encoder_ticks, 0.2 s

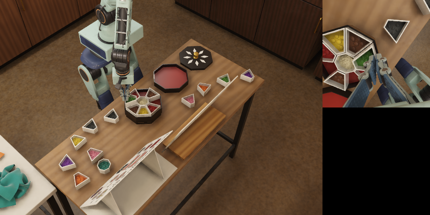R joints 5 24 -32 133 26 29 -14, 311 -194 112, -1 0 -100, -70 -71 1, 2. Torso joints 412. Base. Camera 1196 -950 1479, -41 47 -78, 75 66 1
2108,2323,1680,3563,2344,2381,1891,2,412,0,0,2048

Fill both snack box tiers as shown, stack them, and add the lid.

2140,2351,1715,3567,2379,2347,1860,0,412,0,0,2048
